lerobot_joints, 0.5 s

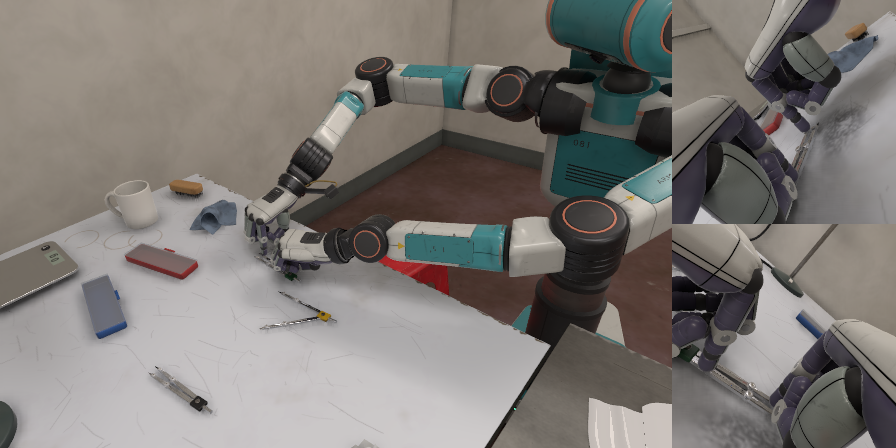R joints 36 89 -41 106 44 -26 50, 571 -475 19, 32 -2 -95, 94 -7 32, 0, tips 21 45 80, 18 50 119, 6 37 88, -8 32 78, -19 32 71. L joints 84 -18 -92 51 59 -17 18, 575 -401 11, 20 -45 -87, -37 79 -49, 0, tips 22 -45 80, 18 -50 119, 6 -36 87, -9 -32 78, -20 -32 71. Torso joints 224. Camera 995 165 555, -60 -59 -54, -68 73 -6
{"right_j1.pos": 35.7, "right_j2.pos": 89.1, "right_j3.pos": -40.7, "right_j4.pos": 105.5, "right_j5.pos": 44.1, "right_j6.pos": -26.4, "right_j7.pos": 49.8, "right_grip.pos": 0, "right_thumb_x.pos": 21.3, "right_thumb_y.pos": 45.2, "right_thumb_z.pos": 79.7, "right_index_x.pos": 17.8, "right_index_y.pos": 49.6, "right_index_z.pos": 119.2, "right_middle_x.pos": 5.6, "right_middle_y.pos": 37.2, "right_middle_z.pos": 88.1, "right_ring_x.pos": -8.4, "right_ring_y.pos": 31.7, "right_ring_z.pos": 78.4, "right_little_x.pos": -19.3, "right_little_y.pos": 32.4, "right_little_z.pos": 71.2, "left_j1.pos": 84.5, "left_j2.pos": -18.3, "left_j3.pos": -92.3, "left_j4.pos": 51.0, "left_j5.pos": 59.4, "left_j6.pos": -16.6, "left_j7.pos": 18.4, "left_grip.pos": 0, "left_thumb_x.pos": 21.6, "left_thumb_y.pos": -44.8, "left_thumb_z.pos": 79.9, "left_index_x.pos": 17.6, "left_index_y.pos": -50.4, "left_index_z.pos": 119.5, "left_middle_x.pos": 6.1, "left_middle_y.pos": -36.2, "left_middle_z.pos": 86.7, "left_ring_x.pos": -9.1, "left_ring_y.pos": -31.6, "left_ring_z.pos": 78.4, "left_little_x.pos": -19.9, "left_little_y.pos": -32.2, "left_little_z.pos": 70.9, "t1.pos": 223.6}

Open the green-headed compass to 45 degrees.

{"right_j1.pos": 35.8, "right_j2.pos": 88.7, "right_j3.pos": -40.6, "right_j4.pos": 105.2, "right_j5.pos": 44.6, "right_j6.pos": -26.5, "right_j7.pos": 49.0, "right_grip.pos": 0, "right_thumb_x.pos": 20.6, "right_thumb_y.pos": 45.2, "right_thumb_z.pos": 80.3, "right_index_x.pos": 18.0, "right_index_y.pos": 49.2, "right_index_z.pos": 118.7, "right_middle_x.pos": 5.7, "right_middle_y.pos": 36.7, "right_middle_z.pos": 87.0, "right_ring_x.pos": -8.4, "right_ring_y.pos": 31.6, "right_ring_z.pos": 78.2, "right_little_x.pos": -19.1, "right_little_y.pos": 32.4, "right_little_z.pos": 71.1, "left_j1.pos": 83.7, "left_j2.pos": -18.7, "left_j3.pos": -92.3, "left_j4.pos": 50.2, "left_j5.pos": 58.6, "left_j6.pos": -16.8, "left_j7.pos": 19.0, "left_grip.pos": 0, "left_thumb_x.pos": 21.2, "left_thumb_y.pos": -45.0, "left_thumb_z.pos": 80.4, "left_index_x.pos": 17.9, "left_index_y.pos": -49.0, "left_index_z.pos": 119.0, "left_middle_x.pos": 6.4, "left_middle_y.pos": -36.4, "left_middle_z.pos": 86.8, "left_ring_x.pos": -9.1, "left_ring_y.pos": -31.5, "left_ring_z.pos": 78.3, "left_little_x.pos": -19.1, "left_little_y.pos": -32.5, "left_little_z.pos": 70.7, "t1.pos": 222.9}
